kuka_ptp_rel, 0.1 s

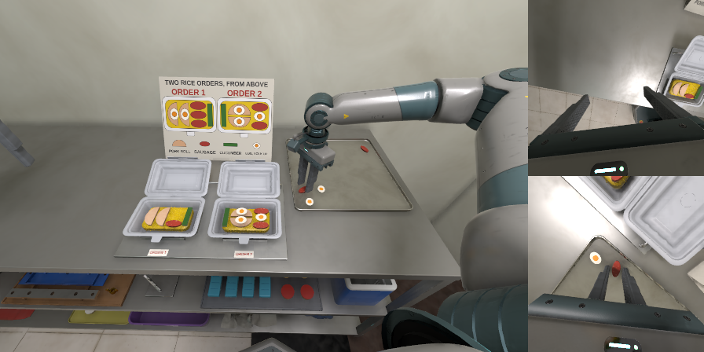R joints 103 55 -110 115 -88 78 -45, 539 -310 852, 0 0 -100, 97 23 0, 29. L joints 112 52 -98 81 102 -102 29, 645 427 1053, 0 0 -100, 0 -100 0, 128. Torso joints 619. Base. Head -19 44. Camera 133 -26 1348, 68 -23 -69, -32 -95 0

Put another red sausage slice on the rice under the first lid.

R: PTP_REL {A1 -0.27, A2 -0.01, A3 -0.06, A4 -0.02, A5 -0.26, A6 -0.20, A7 0.04}
